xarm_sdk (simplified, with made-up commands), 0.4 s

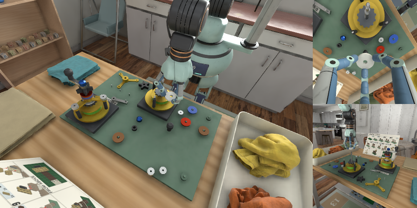R 453 23 181, 1 1 -100, -26 97 0, 39, tips 0 -27 146, 25 15 146, -23 12 146. Base. Camera 821 136 553, -60 -27 -75, -49 87 8
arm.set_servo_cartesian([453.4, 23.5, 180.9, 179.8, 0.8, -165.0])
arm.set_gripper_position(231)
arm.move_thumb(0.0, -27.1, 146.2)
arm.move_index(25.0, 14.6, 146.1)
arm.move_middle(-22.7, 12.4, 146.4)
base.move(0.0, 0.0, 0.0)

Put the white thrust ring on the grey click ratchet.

arm.set_servo_cartesian([392.2, -32.3, 215.9, 180.1, 0.3, -164.9])
arm.set_gripper_position(144)
arm.move_thumb(0.0, -17.5, 142.8)
arm.move_index(11.6, 7.3, 140.8)
arm.move_middle(-9.0, 5.3, 140.7)
base.move(-0.2, -0.2, 0.0)
